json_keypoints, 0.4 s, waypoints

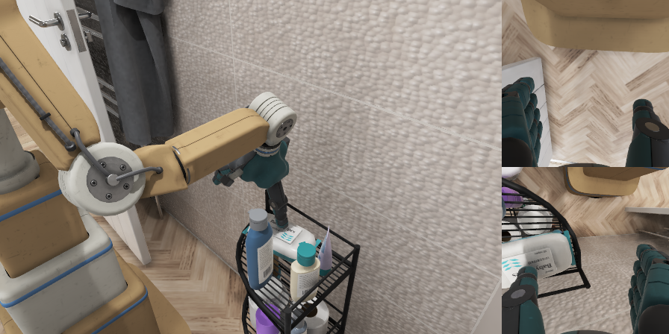R 434 -325 744, 9 32 -94, -1 95 32, 156, tips 0 -97 180, 43 93 184, 14 93 184, -14 93 184, -43 93 184. L 41 327 400, 10 10 -99, -99 -5 -10, 156, tips 0 96 181, 43 -93 184, 14 -93 184, -14 -93 184, -43 -93 184. Camera -38 -853 1331, 54 61 -58, 73 -68 -4
{"right": {"points": [423.1, -362.8, 857.4, 435.3, -408.2, 716.0, 433.1, -241.0, 772.2], "thumb": [0.0, -96.5, 180.3], "index": [42.7, 93.0, 183.6], "middle": [14.2, 93.0, 183.6], "ring": [-14.2, 93.0, 183.6], "little": [-42.7, 93.0, 183.6]}, "left": {"points": [29.4, 315.3, 518.4, -46.5, 322.3, 390.4, 128.7, 331.8, 408.7], "thumb": [0.0, 95.9, 180.6], "index": [42.7, -92.9, 183.7], "middle": [14.2, -92.9, 183.7], "ring": [-14.2, -92.9, 183.7], "little": [-42.7, -92.9, 183.7]}}

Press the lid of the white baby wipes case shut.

{"right": {"points": [394.7, -309.4, 901.7, 406.9, -354.3, 760.2, 404.5, -187.3, 817.0], "thumb": [0.0, -95.8, 180.6], "index": [42.7, 92.8, 183.7], "middle": [14.2, 92.8, 183.7], "ring": [-14.2, 92.8, 183.7], "little": [-42.7, 92.8, 183.7]}, "left": {"points": [29.1, 315.1, 518.6, -46.8, 322.2, 390.6, 128.4, 331.7, 408.9]}}
